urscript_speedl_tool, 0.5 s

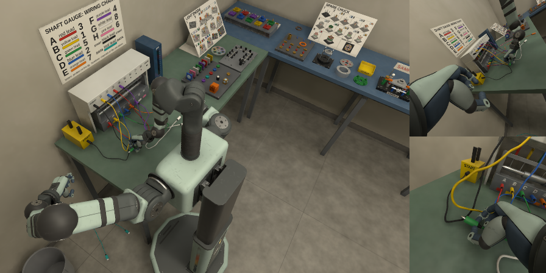R -289 1229 847, -33 85 -42, -78 1 63, 3, tips 14 27 90, 15 48 92, 6 38 53, -8 36 47. L -437 1004 503, 21 91 36, 15 34 -93, 14, tips 14 -21 90, 14 -58 91, 6 -37 62, -8 -34 55. Base. Camera 2106, 7 79 62, 100 -8 0

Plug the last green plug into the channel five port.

speedl(in_tool([0.024, 0.033, 0.039, 0.00, 0.00, 0.00]), a=5) # right
rq_move(255) # right
set_thumb([0.000, 0.000, 0.000]) # right
set_index([0.000, 0.000, 0.000]) # right
set_middle([0.000, 0.000, 0.000]) # right
set_ring([0.000, 0.000, 0.000]) # right
speedl(in_tool([0.000, 0.000, 0.000, 0.00, 0.00, 0.00]), a=5) # left
rq_move(213) # left
set_thumb([0.000, 0.000, 0.000]) # left
set_index([0.000, 0.000, 0.000]) # left
set_middle([0.000, 0.000, 0.000]) # left
set_ring([0.000, 0.000, 0.000]) # left
set_base([0.000, 0.000, 0.000])
